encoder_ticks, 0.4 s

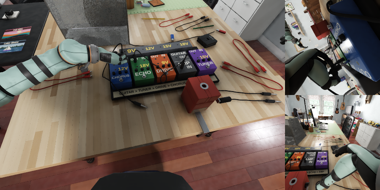R joints 97 131 -80 124 -67 44 -154, 441 -373 270, 18 62 -76, 96 -27 0, 81, tips 13 -10 103, 18 89 104, 3 90 105. L joints 66 54 -53 92 -67 33 44, 629 66 105, 80 -46 -39, 50 87 1, 4, tips 15 -27 91, 16 -48 92, 5 -38 52. Torso joints 163. Base. Head -1 44. Camera 192 -3 473, 54 -2 -84, -2 -100 0
3156,3540,1141,3459,1283,2547,301,81,13,-10,103,18,89,104,3,90,105,2800,2665,1448,3091,1281,2427,2545,4,15,-27,91,16,-48,92,5,-38,52,163,0,0,2048,2033,2549

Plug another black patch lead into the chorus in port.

3156,3540,1141,3459,1283,2547,301,81,13,-10,103,18,89,104,3,90,105,2786,2658,1451,3085,1284,2426,2526,0,16,-34,88,17,-41,88,5,-38,52,163,0,0,2048,2033,2549
